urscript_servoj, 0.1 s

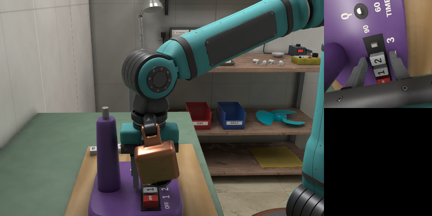R joints -1 -3 111 0 72 -67, 610 12 67, 0 0 -100, -93 37 0, 45. Camera 846 565 425, -41 -86 -32, -90 43 0
servoj([-0.0215, -0.0592, 1.9392, 0.0004, 1.2572, -1.1661])
rq_move(150)

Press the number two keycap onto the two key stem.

servoj([-0.0214, -0.0590, 1.9376, 0.0001, 1.2598, -1.1660])
rq_move(139)
